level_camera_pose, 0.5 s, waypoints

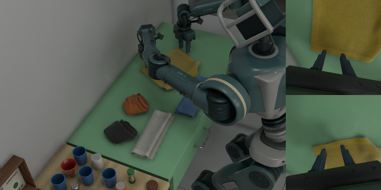R 94 1346 1746, 0 100 0, 58 0 -81, 40. L -75 1344 1609, 1 100 -1, 58 -1 -82, 40. Base. Camera 2174, -6 68 73, 100 8 0
R523836686500600500558500419040 L481836652501600499558499418040 B500500500

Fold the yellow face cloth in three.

R524844685500600500559500419040 L481845651500600499559499419040
